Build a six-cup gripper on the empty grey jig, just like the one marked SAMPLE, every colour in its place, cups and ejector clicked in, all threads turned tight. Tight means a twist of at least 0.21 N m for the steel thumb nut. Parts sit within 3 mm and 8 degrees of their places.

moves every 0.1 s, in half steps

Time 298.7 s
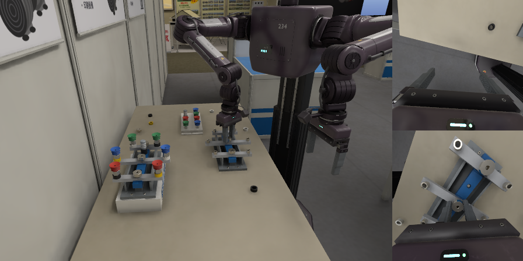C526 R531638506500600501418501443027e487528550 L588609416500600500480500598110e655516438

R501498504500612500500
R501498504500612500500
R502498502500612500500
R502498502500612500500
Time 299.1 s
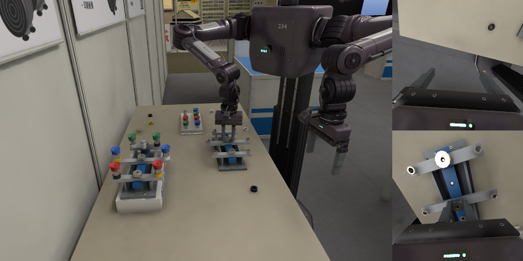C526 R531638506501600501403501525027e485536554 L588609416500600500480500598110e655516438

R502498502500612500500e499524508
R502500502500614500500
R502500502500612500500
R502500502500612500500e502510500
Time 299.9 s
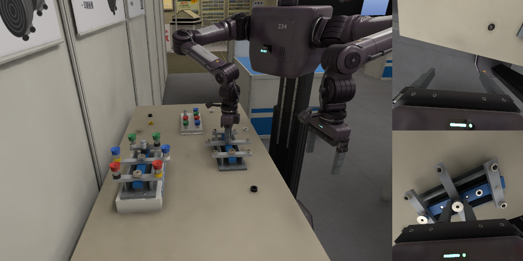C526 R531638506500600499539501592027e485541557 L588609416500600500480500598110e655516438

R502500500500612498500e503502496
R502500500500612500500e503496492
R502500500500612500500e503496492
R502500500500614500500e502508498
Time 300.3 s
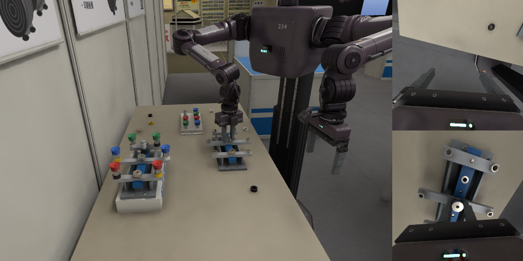C526 R531638506500600500595501531027e485541556 L588609416500600500480500598110e655516438

R502500500500614500500e503500494
R500500500498610500500e503500496
R500500500498594500500
R500500500500572500500
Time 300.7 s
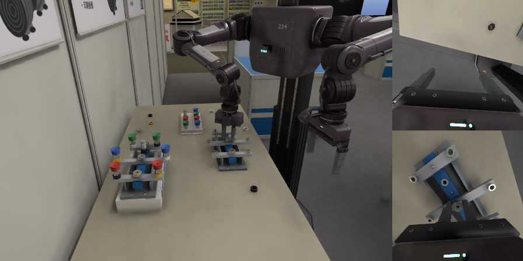C526 R531638506499600500588501453027e485543557 L588609416500600500480500598110e655516438

R500500500500540500500
hold
R500500500498502500500
hold
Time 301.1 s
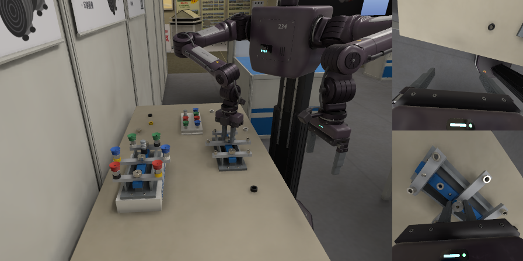C526 R531638506500600500578500438027e485544557 L588609416500600500480500598110e654516438

hold
R500500500500498500510
R500500500500498500508
hold
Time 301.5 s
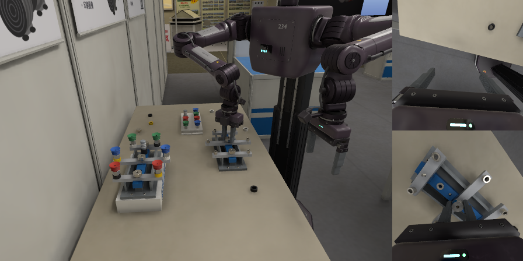C526 R531638506500600501578501438027e485544557 L588609416500600500480500598110e654516438

R500500500498500502500
hold
hold
R501498504500494500500
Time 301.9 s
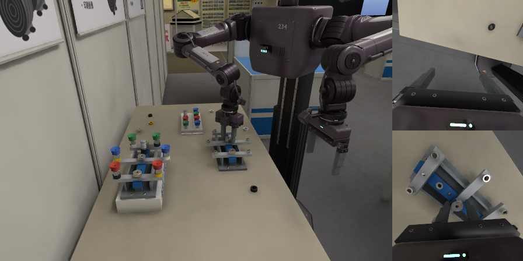C526 R531638506499600500578501437037e485544557 L588609415500600500480500598110e654516438

R499498504500470500500
R499498504500442500500e499482494
R500498502500416500500
R502498502500398500500e500470490
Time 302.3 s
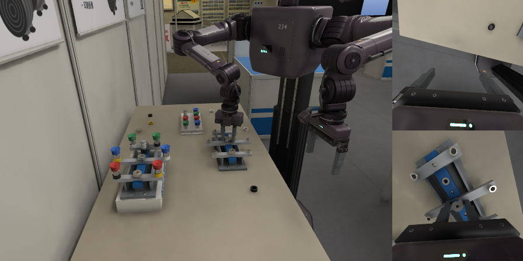C526 R531638506499600500596501474035e485541556 L588609416500600500480500598110e655516438

R502500502500390498500
R500500502500388500500
R499498504500388500500e504474488
R501498504500388500500
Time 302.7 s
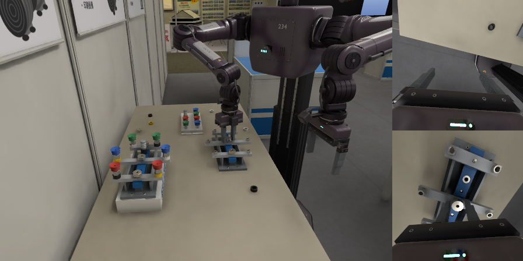C526 R531638506500600500584500555035e486535554 L588609416500600500480500598110e655516438

R502498502498388500500e506464485
R500500502500388500500
R500498502500388500500
R502498502500388498500
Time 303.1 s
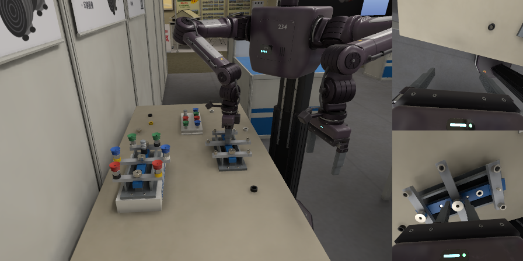C526 R531638506500600500513500599035e487528550 L588609416500600500480500598110e655517438

R499498504500388500500e515466480
R499498504500388500500
R499498504500388500500e507482491
R500500502498388500500
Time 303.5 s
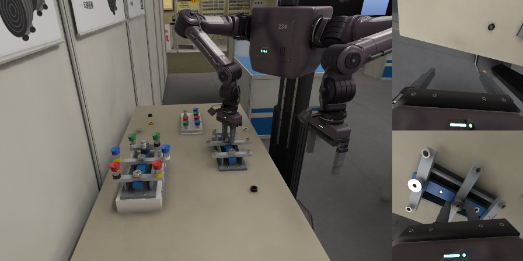C526 R531638506501600501433500575035e490522547 L588609416500600500480500598110e655516438

R500500502498388500500e503496496
R499498504500386500500e503498496
R499500504500388500500e503502496
R502500502500388500500e500500498
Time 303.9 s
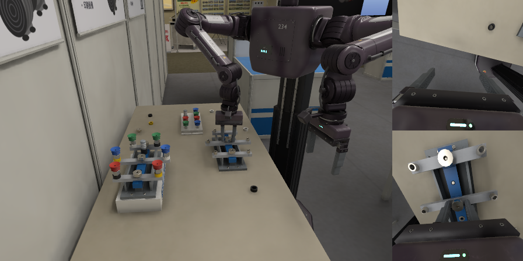C526 R531638506500600501400500498035e491521546 L588609416500600500480500598110e655516438

R502498502500388500500e503500496
R499498504500388500500e500502500
R499500504500388500500e503498496
R500500502500390500500e500502498
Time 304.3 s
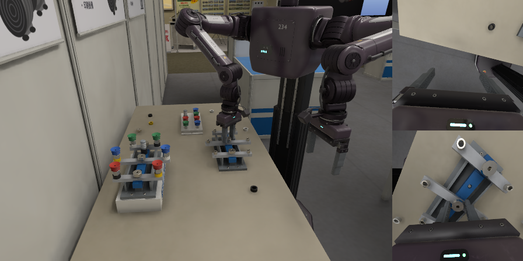C526 R531638506500600501436500423035e491521546 L588609416500600500480500598110e655516438

R500498502500406500500
R500498502500430500500e500502500
R500498502500460500500
hold
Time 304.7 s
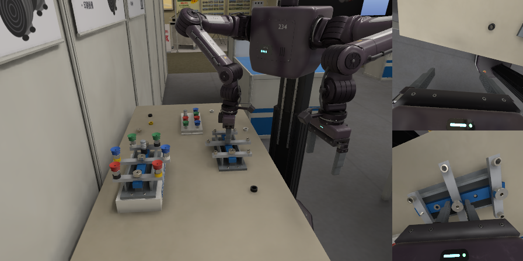C526 R531638506499600501485500401035e491521546 L588609416500600500480500598110e655517438

hold
hold
R501500504500500500465
hold
hold
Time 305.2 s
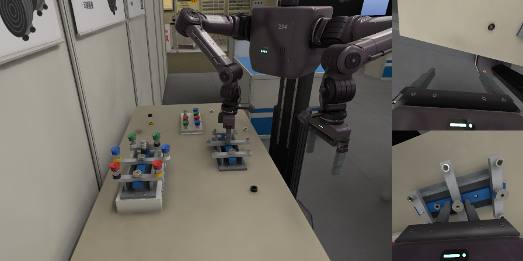C526 R531638506499600501485501401029e491521546 L588609416500600500480500598110e655516438

R500498502
hold
hold
R500498502500516500500
R500498502500542500500
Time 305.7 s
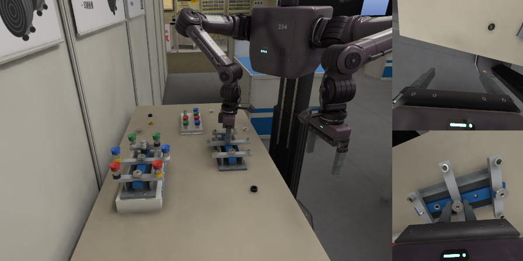C526 R531638506499600501481501402027e491521546 L588609416500600500480500598110e655516438

R500498502500572500500
R500498502500596500500
R500498502500608500500
R502498502500612500500
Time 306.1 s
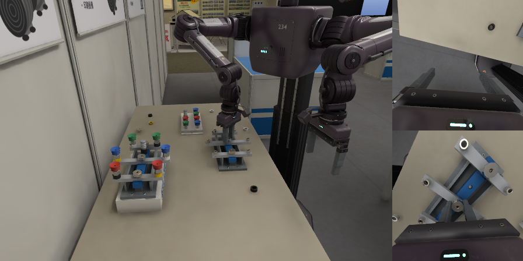C526 R531638506500600501424501435027e488527549 L588609416500600500480500598110e655516438

R502498502500612500500
R502498502500612500500
R501498504500612500500
R501498504500612500500e496526512
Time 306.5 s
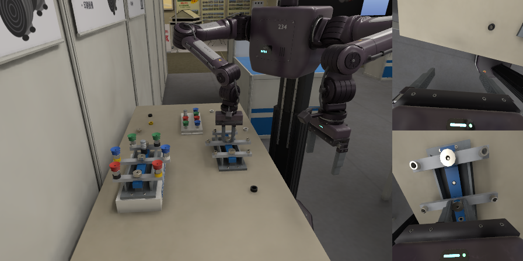C526 R531638506501600501401501515027e486535553 L588609416500600500480500598110e655516438

R502498502500612500500
R502498502500612500500
R502498502500612500500
R502498502500612500500e499520508
